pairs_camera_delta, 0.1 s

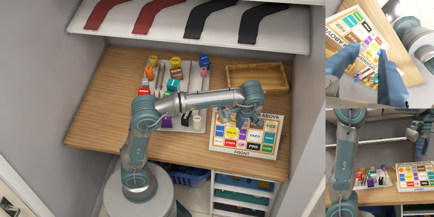R 315 65 1487, 2 46 89, -93 34 -16, 50. Base. Camera 1526, -9 -60 -79

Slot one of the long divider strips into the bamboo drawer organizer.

position x=+26 y=-34 z=+47 rotation rx=+2.8 ry=+8.3 rz=+11.5 grip=-30 | base forward=+0 left=+0 turn_left=+0.0
